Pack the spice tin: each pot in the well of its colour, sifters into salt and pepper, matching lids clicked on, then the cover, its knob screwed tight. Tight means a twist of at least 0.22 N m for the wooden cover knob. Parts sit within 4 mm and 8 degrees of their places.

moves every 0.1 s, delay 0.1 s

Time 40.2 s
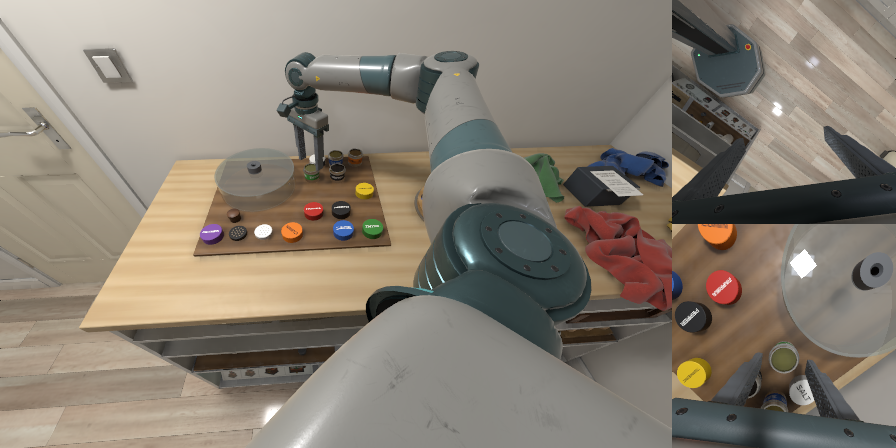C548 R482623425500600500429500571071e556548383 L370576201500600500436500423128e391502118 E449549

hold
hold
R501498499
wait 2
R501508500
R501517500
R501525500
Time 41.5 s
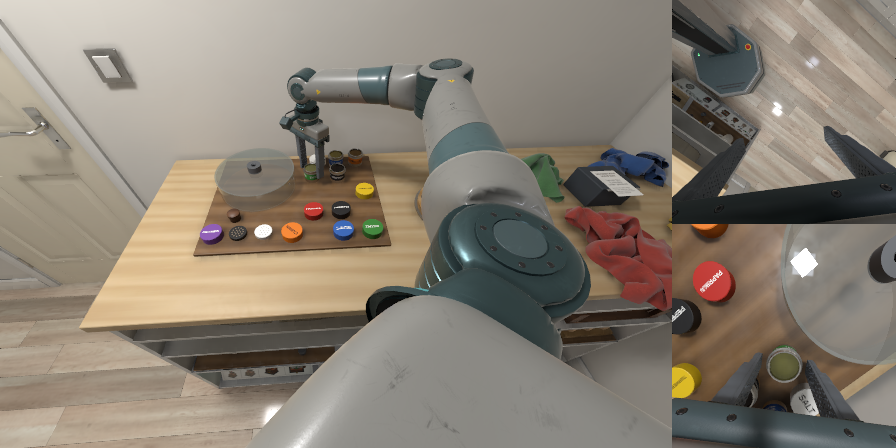C548 R482632425500600500429500571071e556551384 L370576201500600500436500423128e391502118 E449549

R500500499500500500460
R500499499500500500460
R501499499500500500490
R501497499500500500490
R501486499500500500490e500493501
R502473499e502489499
R512458496e513483497
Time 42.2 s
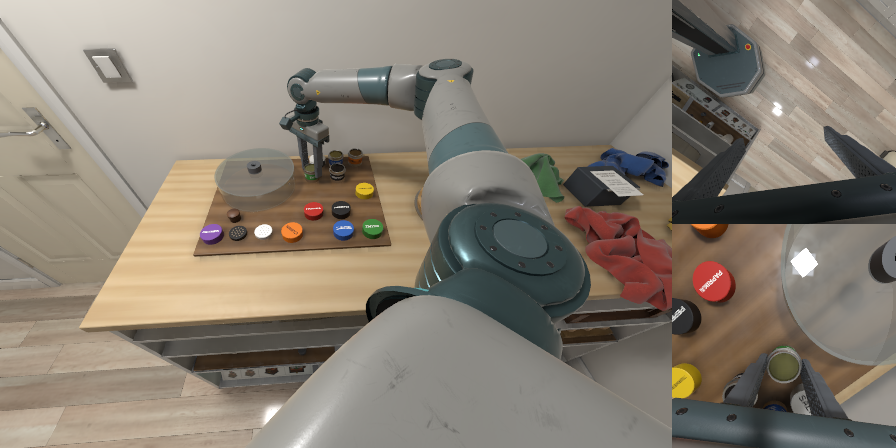C548 R482631425500600500429500571054e556551384 L370576201500600500436500423128e391502118 E449549

R525451491500499500500
R543452487500498500500
R555459483500497500500
R564467481499496500500
R568472479499496500500
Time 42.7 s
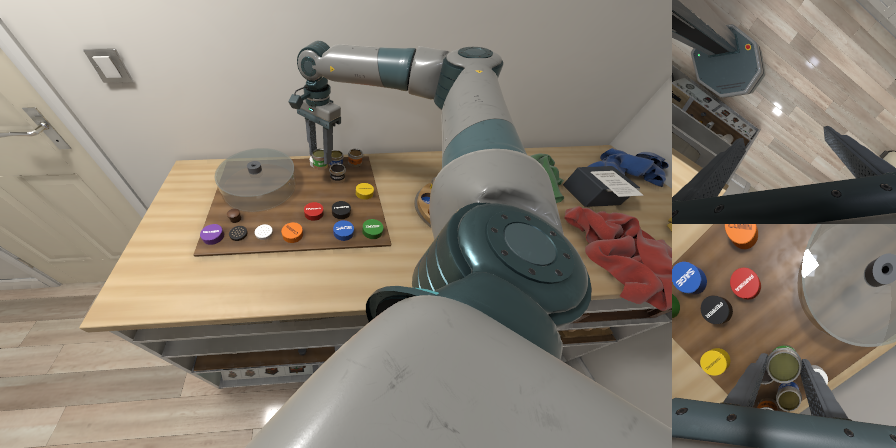C548 R492615422500600501428499569054e568545381 L370576201500600500436500423128e391502118 E449549

R570476478499496499500
R571479478499496499500
R571481478
R572482478499496500500
R572484477
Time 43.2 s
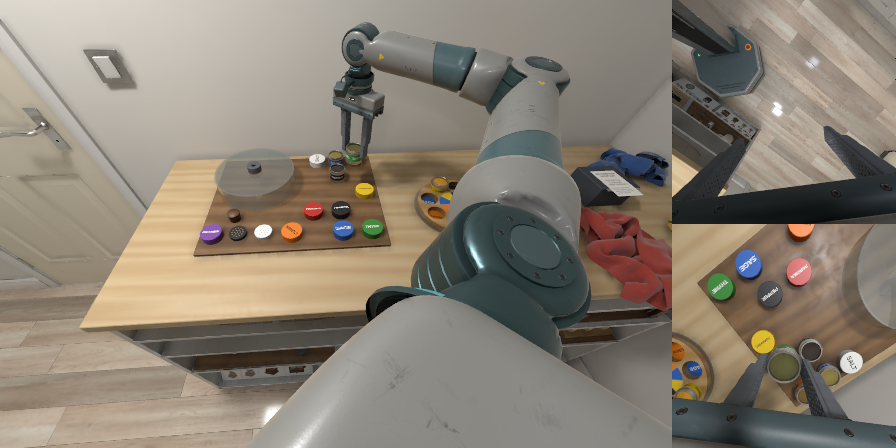C548 R519606414500600500424500565054e591547370 L370576201500600500436500423128e391502118 E449549

R573485477500496499500e551514460
R573487477500496499500e548516458
R573489477500496499500e545519457
R573491477499496500500e543515455
R573493477e542506452
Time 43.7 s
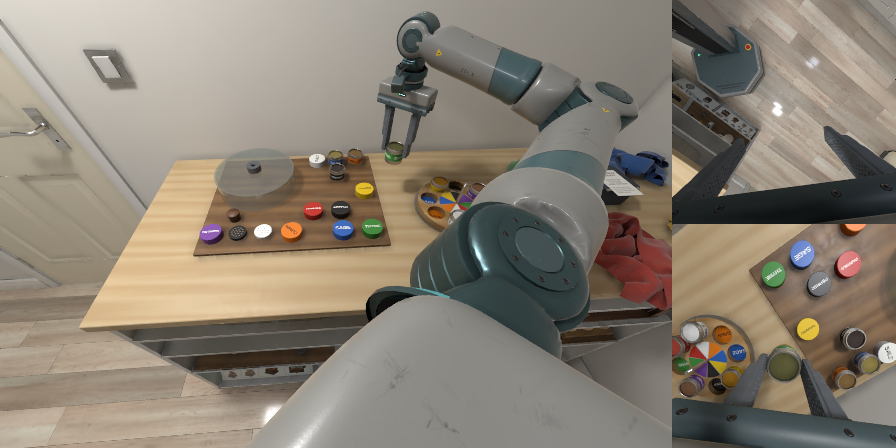C548 R546600406500600501421499562054e611552354 L370576201500600500436500423128e391502119 E449549

R573495477499497499500e542494448
R573496477500497499500e541481445
R573498477500496499500e537470441
R573500478500496499500e534470441
R573503478500496499500e530477441
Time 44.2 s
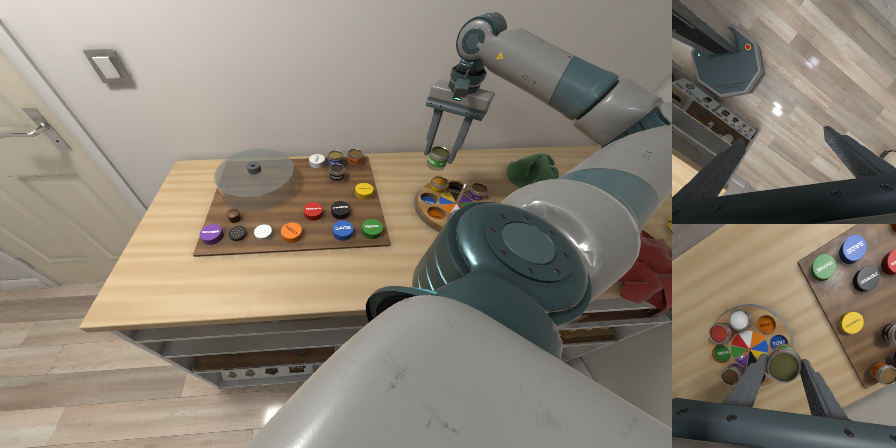C548 R571599398499600500419500558054e627551333 L370576201500600500436500423128e390502119 E449549

R572508478e525489445
R570517478500497500500e521497448
R567524479500497500500e518504451
R557533482500496500500e513509460 Le500501500
R546539485e510512469
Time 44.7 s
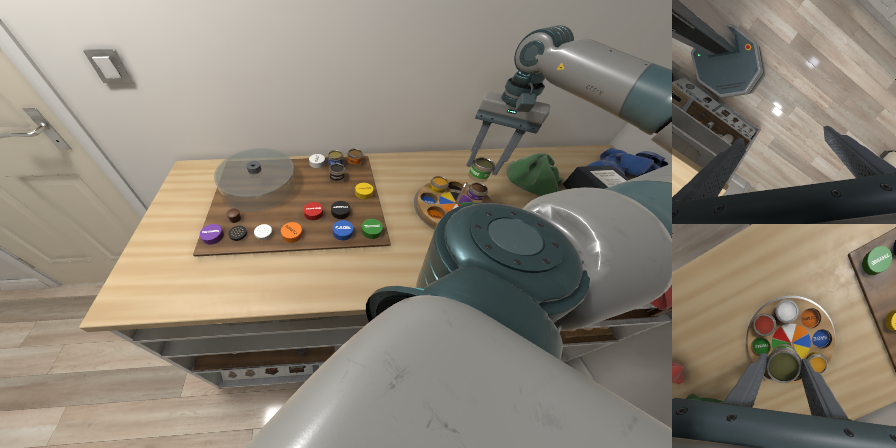C548 R602603389499600500416500554054e637545313 L370576201500600500436500423128e390501119 E449549

R530539490500497499500e506512481
R517533494
R507521497
R503511498
hold
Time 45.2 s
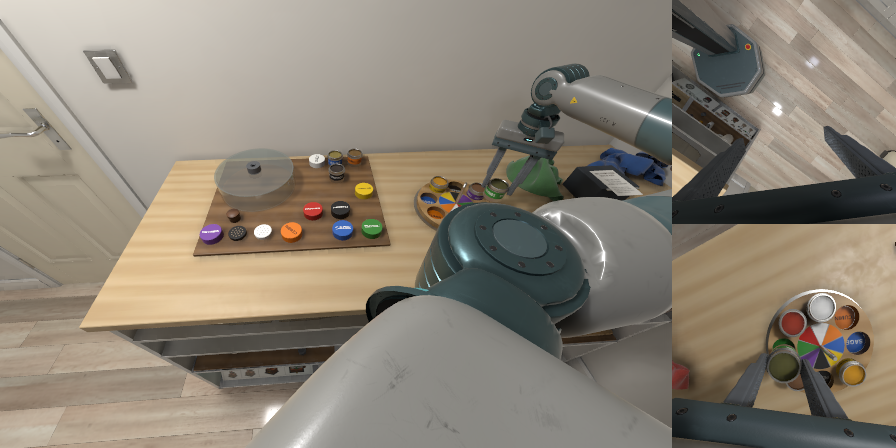C548 R614617385500600499414500551054e639550305 L370576201500600500436500423128e390502119 E449549

hold
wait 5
R499499499
hold
hold
hold
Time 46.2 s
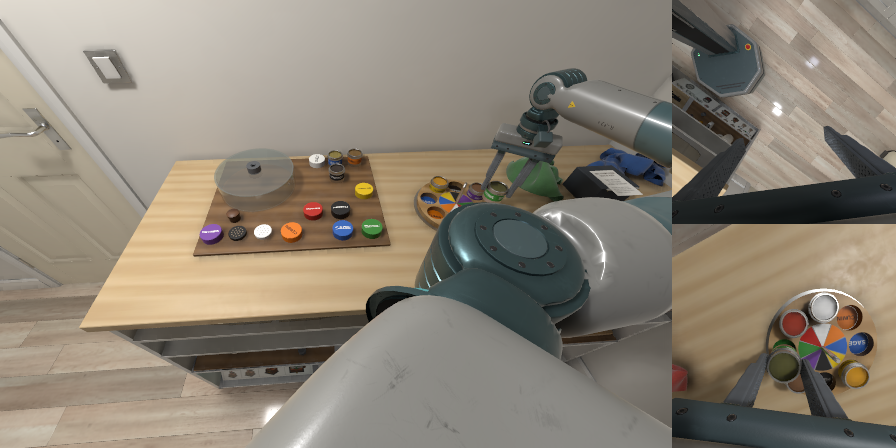C548 R614618385500600500414500551054e639550304 L370576201500600500436500423128e390502119 E449549

hold
R500510500
R500521500
R501528500
R501529500e500512499
R500525500
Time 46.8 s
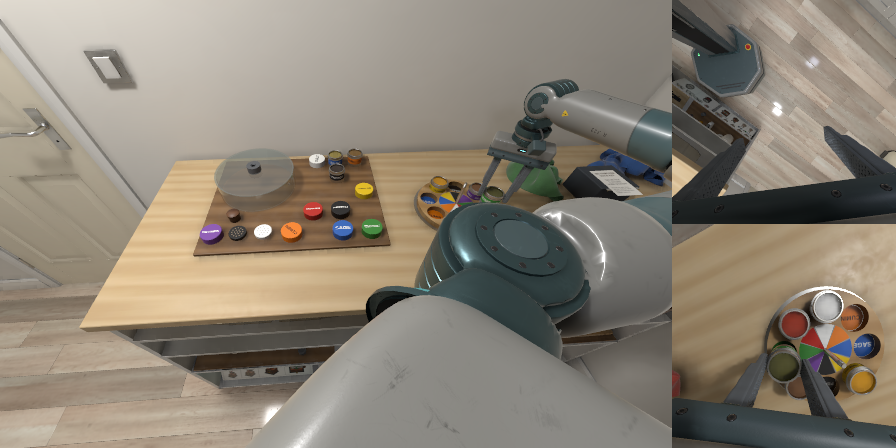C548 R614625385500600499414501551054e639551305 L370576201500600500436500423128e390502119 E449549

R500520499
R500517499
R500514499501500500520
R500510499
hold
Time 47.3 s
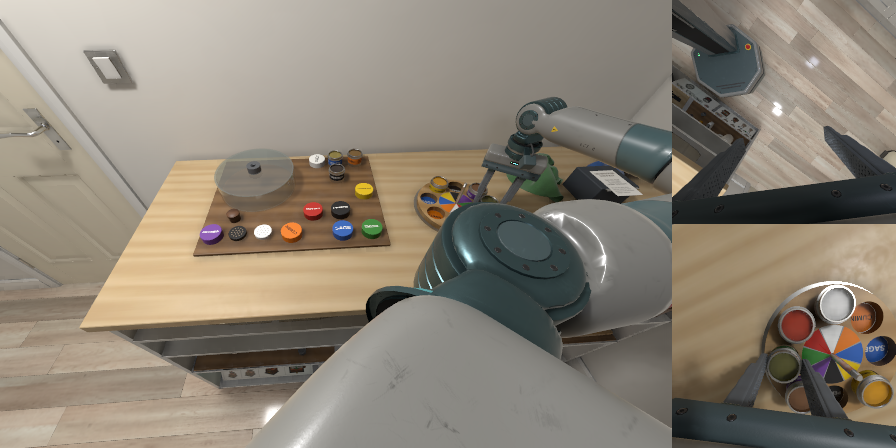C548 R614632385500600500414501551054e639554305 L370576201500600500436500423128e390502119 E449549

hold
R500498499
R500486500
R500472500e501492498
R499453500e501488498
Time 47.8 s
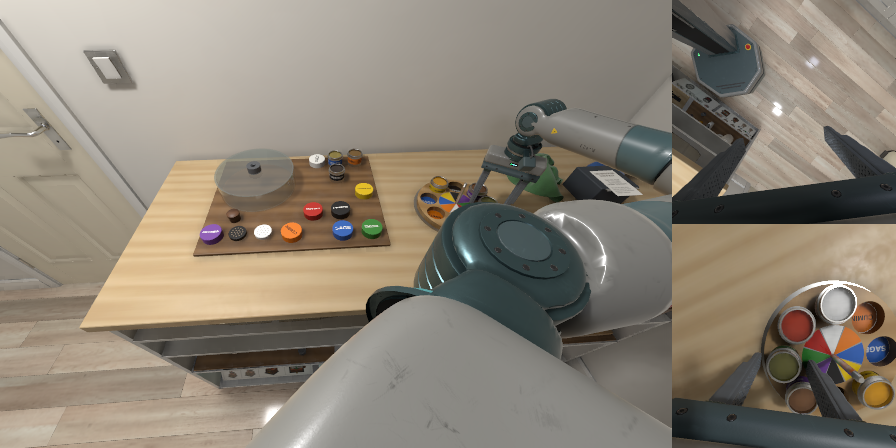C548 R614632385500600500414500551074e639554305 L370576201500600500436500423128e390502119 E449549

R496441500500500500497e500485502
R479444506500501500507
R460456513499503500500
R443473519499504500500e487492541
R433485523499505500500e482496550
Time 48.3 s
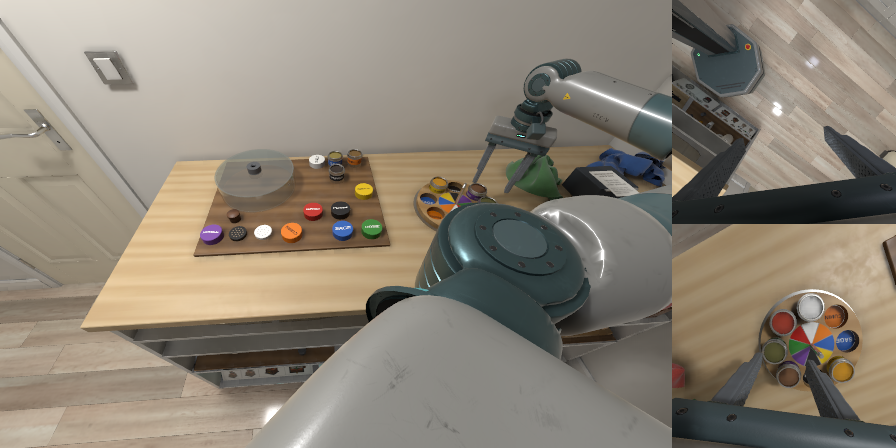C548 R607613388500600501415500552071e639549307 L370576201500600500436500423128e390502119 E449549

R429494524500506500500e480500551
R428499524500506500500e476500554
R428502523500506501500e473499554
R428504524500506501500e469502556
R427505524500506501500
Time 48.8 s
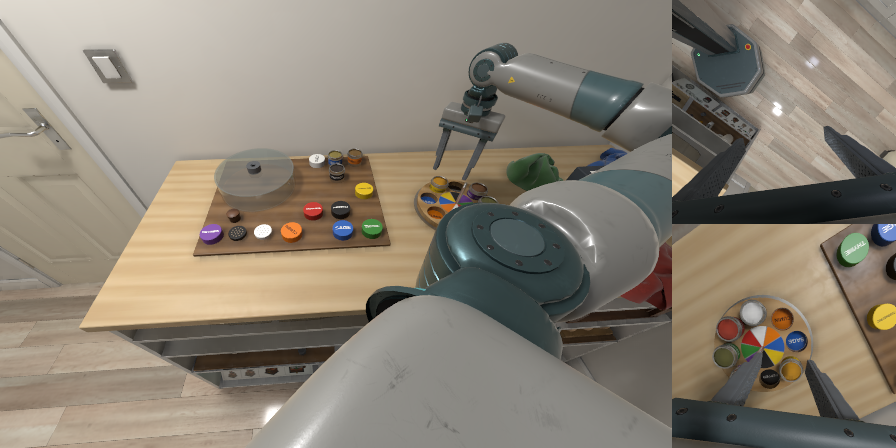C548 R580611397501600500419501559071e631548327 L370576201500600500436500423128e390501119 E449549

R427505524500506501500
R428506524501506500500
R428507523501506500500
R428508523501505500500
R429509523500505501500
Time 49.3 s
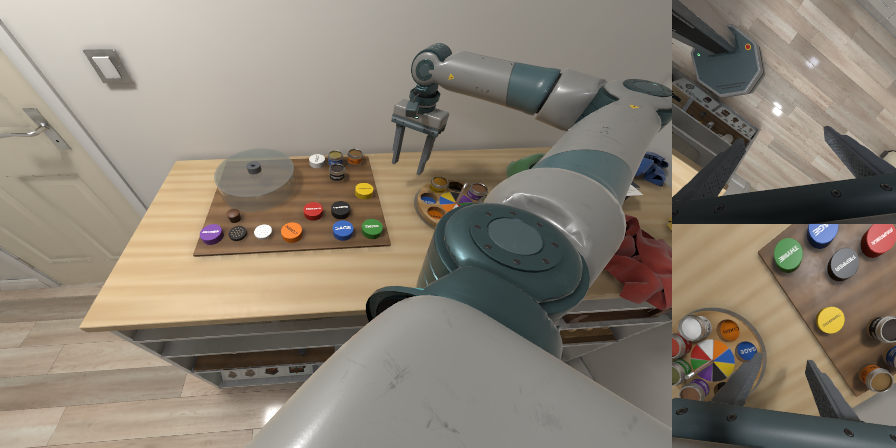C548 R552614407501600500424501565071e616548349 L370576201500600500436500423128e390502119 E449549

R429510524500506501500
R429510524501506501500
R428511524501506500500
R429511523501506500500
R434512521501505500500e442506533
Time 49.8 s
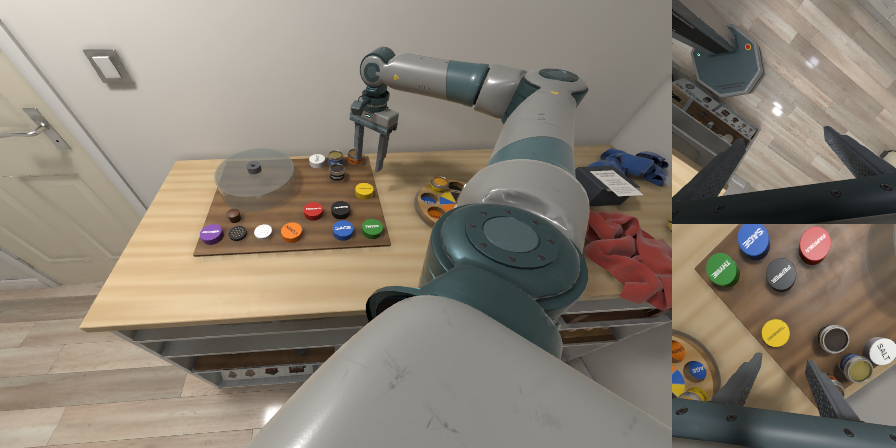C548 R524618417500600499430501571071e596550367 L370576201500600500436500423128e391502119 E449549

R441511518501505501500e446503528
R455510514
R468507510501503501500
R482504506
hold
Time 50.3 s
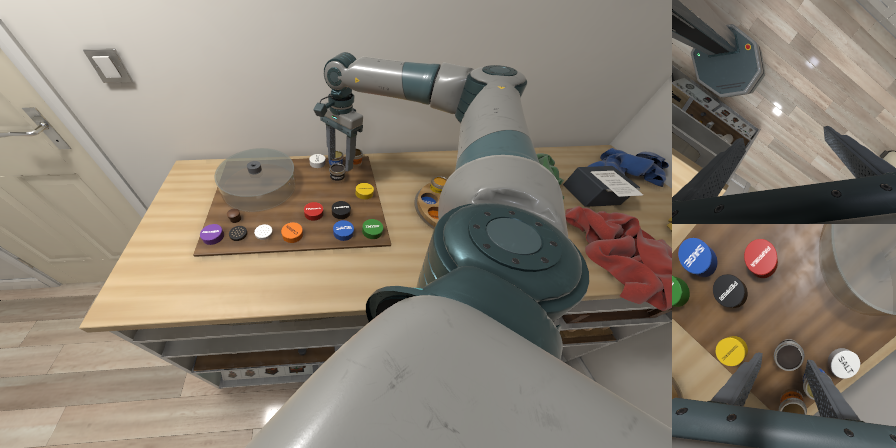C548 R505623424500600499434501575071e577552377 L370576201500600500436500423128e391502118 E449549

hold
hold
hold
R500509499
R500518498
R501525498
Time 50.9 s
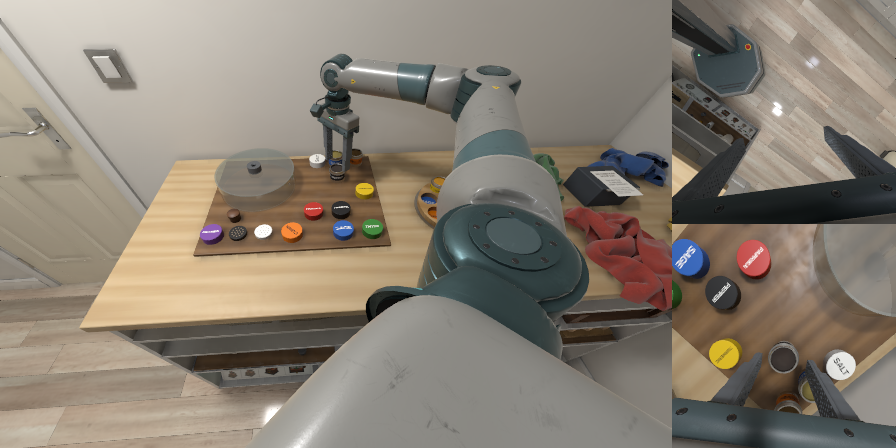C548 R503624425500600500434500575071e575552378 L370576201500600500436500423128e391502118 E449549

R501525499
R501518499
hold
hold
R500500499500500500460
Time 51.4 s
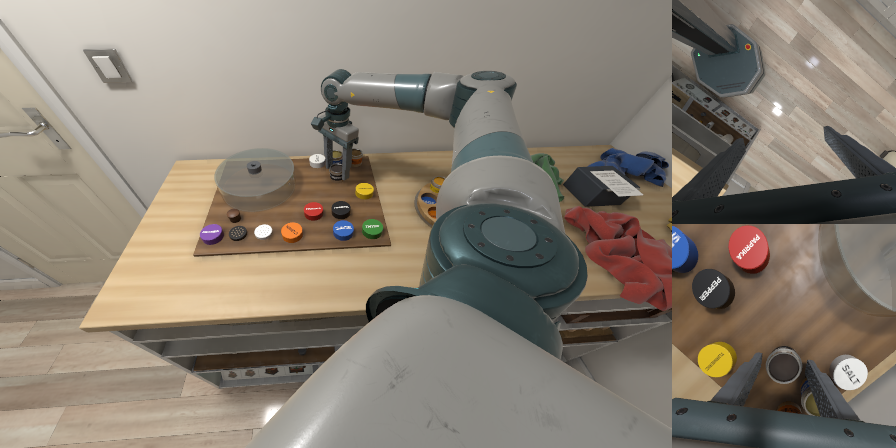C548 R503632424500600500434500575071e574554378 L370576201500600500436500423128e391502118 E449549

R500499499500500500460
R500499499500500500460
R500499499500500500490
R502497499500500500490
R508490498500502500490
R518481497500504500500
R535474494500509500500
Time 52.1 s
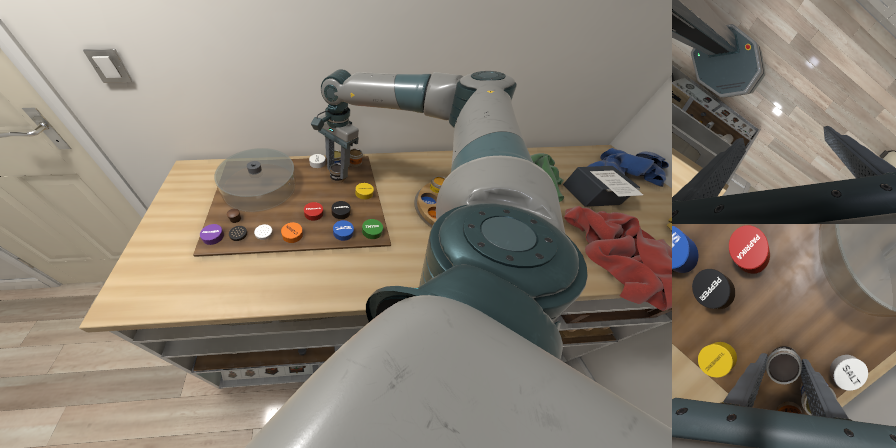C548 R504632424500600500434500575055e575554378 L370576201500600500436500423128e391502118 E449549

R552473491500513500500
R565476490500516500500
R572480489500517500500
R574484489500517500500
R575487489500517500500
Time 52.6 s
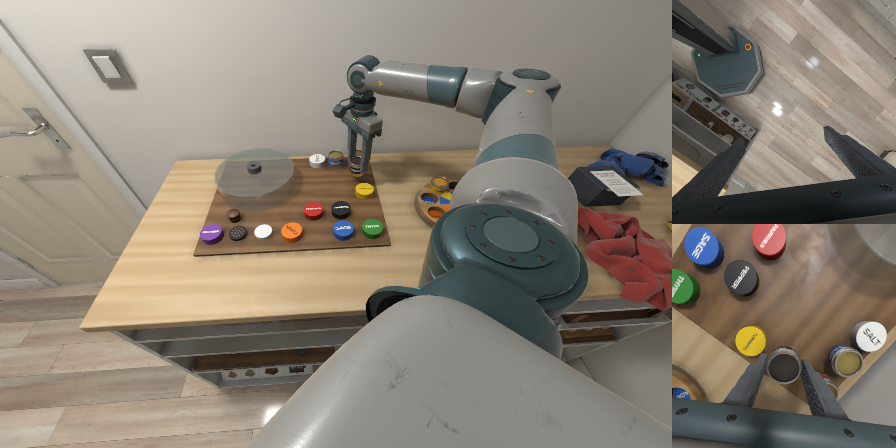C548 R520623422500600500445500584055e591551370 L370576201500600500436500423128e391502118 E449549

R575489488500517500500
R576491488499517499500e547496463
R576493487499518499500
R576494488499518499500
R576495488500518500500
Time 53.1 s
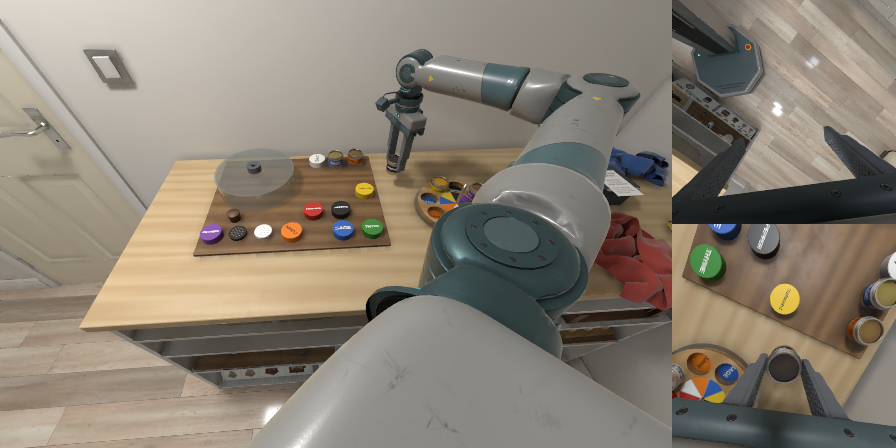C548 R551619418500600500468500595055e610548356 L370576201500600500436500423128e391502119 E449549

R576496488500517500500e536497458
R576496488500517500500e532499460
R575497488500517499500
R570499488500516499500
R563500490500515499500
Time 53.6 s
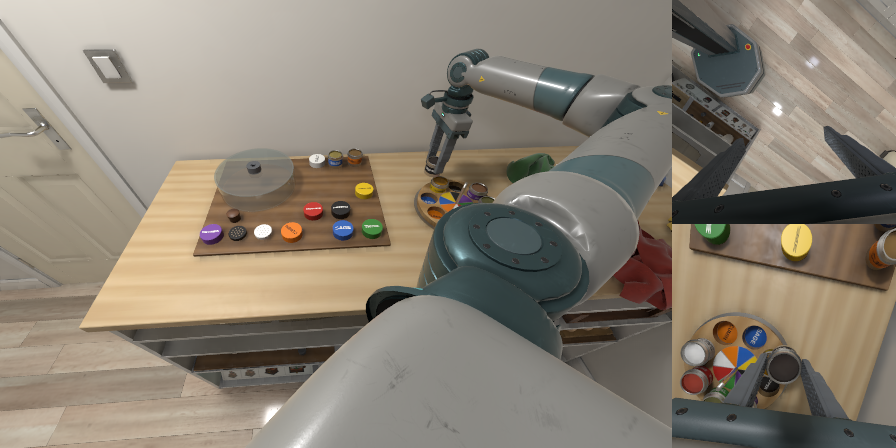C548 R581618413500600500492500600055e623548340 L370576201500600500436500423128e390502119 E449549

R549501492500512500500
R535502494500509500500
R520501496
hold
hold
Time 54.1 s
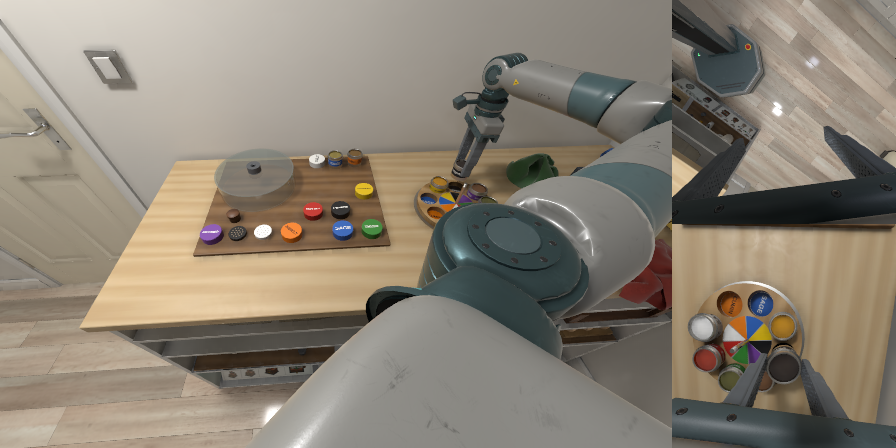C548 R599619410500600500507501600055e629546331 L370576201500600500436500423128e390502119 E449549

hold
hold
R500510498e500506501
R500520498
R500528498
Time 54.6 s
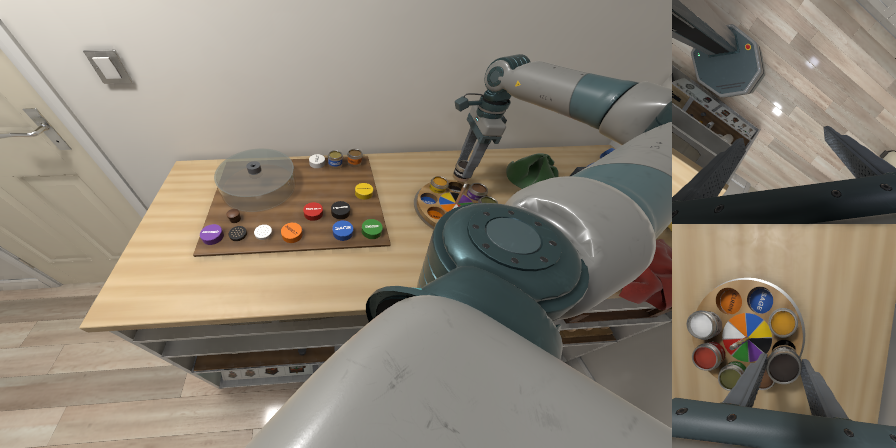C548 R600619410500600500508500600055e629547331 L370576201500600500436500423128e390502119 E449549

R500529499
R501525499
R501520498
R501516498
R500514498501500500520
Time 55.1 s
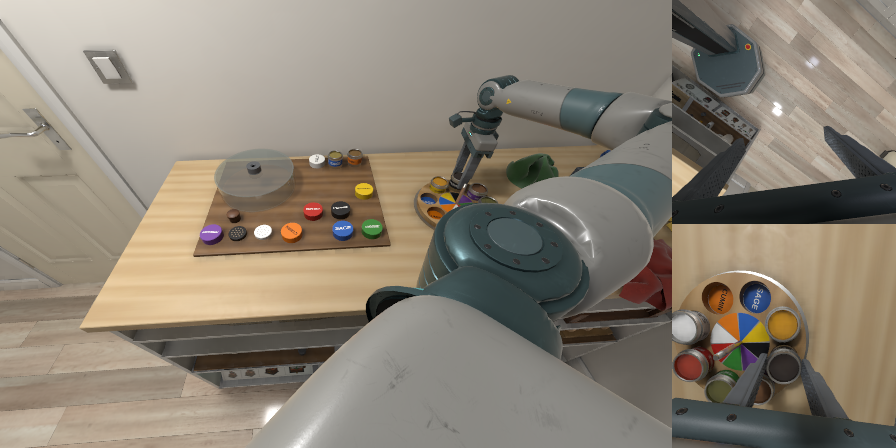C548 R600631410500600499508501600055e628548332 L370576201500600500436500423128e390502119 E449549

R500510499
hold
hold
R500497499
R500486498
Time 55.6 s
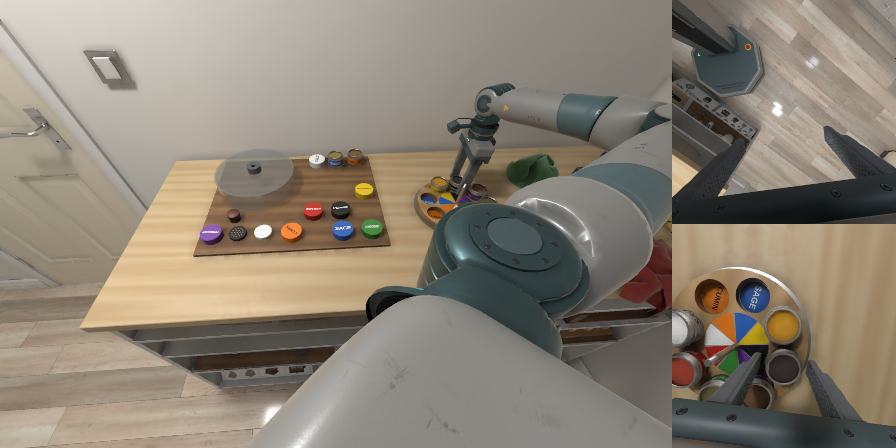C548 R600634410500600500508500600075e628549332 L370576201500600500436500423128e390502119 E449549

R497475500e501499498
R480470506500499500500e495500508
R460473512500499500496e486502523
R443480518500498500500e477501535
R434486522500498500500e473501539
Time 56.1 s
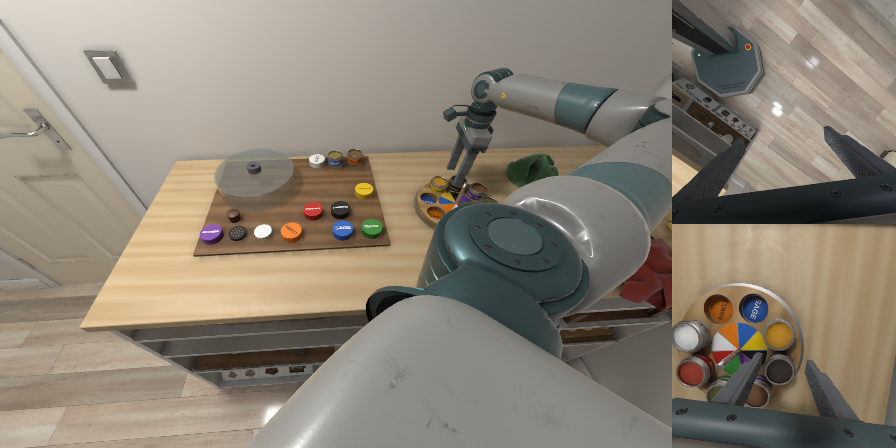C548 R593626413500600500507500600071e627548334 L370576201500600500436500423128e390502119 E449549

R431490523500497500500e468502543
R430492522e464503544
R430494522500497500500
R430495522
R429496523500498500500
